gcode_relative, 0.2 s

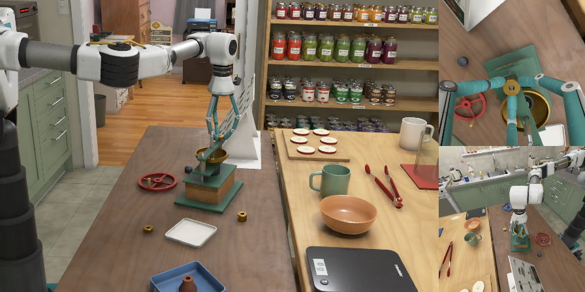R 689 9 179, 0 0 -100, 26 -96 0, 21, tips 0 -18 198, 14 8 198, -14 9 199. Base. Camera 564 -1395 700, 8 93 -37, 100 -8 3

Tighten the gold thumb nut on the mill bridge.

G91 G1 X0.1 Y0.1 Z0.8 A0.4 B-0.1 C-18.7 S6.8
M100 (thumb) 0.0 -6.1 2.1
M100 (index) 10.2 4.1 5.7
M100 (middle) -9.0 5.9 3.8
